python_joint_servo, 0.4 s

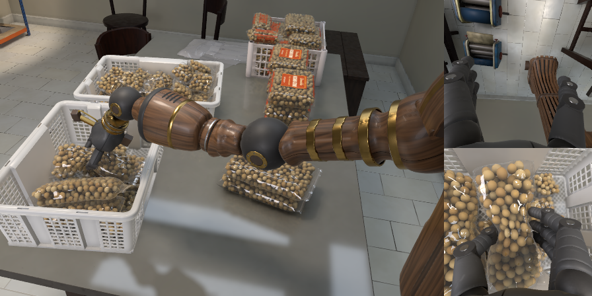R joints 54 21 36 14 -58 62, 810 -501 118, 54 -14 -83, 12 -96 24, 41, tips 0 -33 145, 23 24 146, 0 25 147, -23 26 146. L joints -13 140 122 129 -54 115, 435 369 347, 0 0 -100, 0 -100 0, 126, tips 0 76 145, 23 -74 147, 0 -74 147, -23 -74 147. Torso joints 753. Camera 342 222 728, 14 -80 -58, -98 -20 4
right.servo_j([0.935, 0.365, 0.634, 0.241, -1.008, 1.079])
right.gripper.move(0.041)
right.move_thumb(0.000, -0.033, 0.145)
right.move_index(0.023, 0.024, 0.146)
right.move_middle(0.000, 0.025, 0.147)
right.move_ring(-0.023, 0.026, 0.146)
left.servo_j([-0.232, 2.438, 2.124, 2.253, -0.944, 2.001])
left.gripper.move(0.126)
left.move_thumb(0.000, 0.076, 0.145)
left.move_index(0.023, -0.074, 0.147)
left.move_middle(0.000, -0.074, 0.147)
left.move_ring(-0.023, -0.074, 0.147)
torso.move(0.753)

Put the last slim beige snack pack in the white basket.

right.servo_j([0.951, 0.355, 0.525, 0.242, -0.912, 1.056])
right.gripper.move(0.026)
right.move_thumb(0.000, -0.028, 0.144)
right.move_index(0.023, 0.022, 0.146)
right.move_middle(0.000, 0.024, 0.146)
right.move_ring(-0.023, 0.021, 0.146)
left.servo_j([-0.234, 2.443, 2.123, 2.258, -0.942, 1.999])
